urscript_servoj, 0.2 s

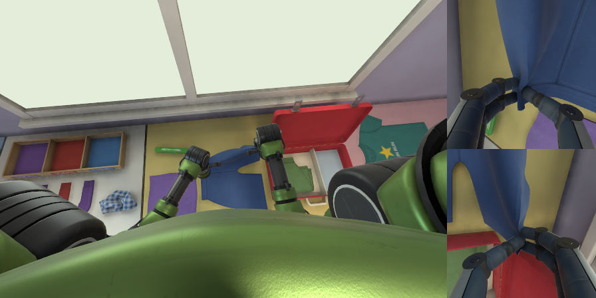R joints -6 -16 112 -8 -108 -7, 405 -209 165, 48 0 -88, 86 22 47, 0, tips 0 -5 142, 12 7 144, -12 7 144. L joints -32 -14 99 9 -93 36, 369 64 94, 48 0 -88, -88 -9 -47, 2, tips 0 8 142, 12 -11 145, -12 -11 145. Torso joints 761. Base. Head -6 69. Camera 87 -6 1001, 36 -4 -93, -10 -100 0
servoj([-0.1004, -0.2726, 1.9593, -0.1311, -1.8838, -0.1156]) # right
rq_move(255) # right
set_thumb([0.000, -0.005, 0.142]) # right
set_index([0.012, 0.007, 0.144]) # right
set_middle([-0.012, 0.007, 0.144]) # right
servoj([-0.5527, -0.2379, 1.7248, 0.1520, -1.6282, 0.6223]) # left
rq_move(251) # left
set_thumb([0.000, 0.008, 0.142]) # left
set_index([0.012, -0.011, 0.145]) # left
set_middle([-0.012, -0.011, 0.145]) # left
set_torso([0.761])
set_base([0.000, 0.000, 0.0000])
set_head([-0.0979, 1.2010])

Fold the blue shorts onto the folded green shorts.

servoj([-0.1056, -0.3538, 2.0454, -0.1135, -1.8560, -0.0779]) # right
set_thumb([0.000, 0.009, 0.134]) # right
set_index([0.012, -0.004, 0.139]) # right
set_middle([-0.012, -0.006, 0.138]) # right
servoj([-0.5939, -0.2849, 1.7715, 0.1275, -1.5905, 0.6432]) # left
rq_move(255) # left
set_thumb([0.000, -0.007, 0.135]) # left
set_index([0.012, 0.003, 0.139]) # left
set_middle([-0.012, 0.002, 0.139]) # left
set_head([-0.0959, 1.2001])
